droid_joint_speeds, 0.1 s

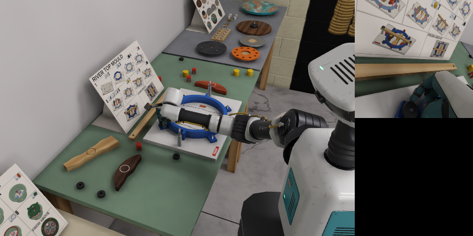R joints 18 48 71 16 -71 54, 442 -666 49, 0 0 -100, 43 -90 -1, 18, tips 14 24 124, 18 70 125, 6 45 69, -10 41 62, -22 40 56. Torso joints 371. Base. Camera 304 477 970, 5 -79 -61, -100 -6 -1

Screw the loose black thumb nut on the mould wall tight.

[0.00, 0.00, 0.00, 0.00, 0.00, 0.00, 0.90, -0.043, 0.035, 0.000, 0.035, -0.028, -0.002, 0.000, 0.000, 0.000, 0.000, 0.000, 0.000, 0.000, 0.000, 0.000, 0.000, 0.000, 0.000, 0.00]
